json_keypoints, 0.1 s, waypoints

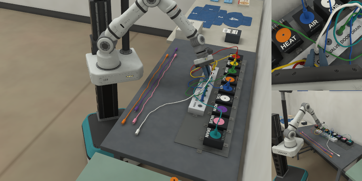R 407 538 68, 57 17 -81, 28 -96 -1, 11. Base. Camera 1651 -252 994, -78 21 -59, 26 96 0
{"arm": {"points": [339.6, 517.9, 164.8, 403.1, 553.3, 68.0, 411.8, 523.1, 67.8]}, "base": [0.0, 0.0, 0.000]}

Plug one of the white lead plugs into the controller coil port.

{"arm": {"points": [341.0, 519.4, 152.0, 404.7, 547.8, 53.9, 410.2, 528.5, 53.9]}}
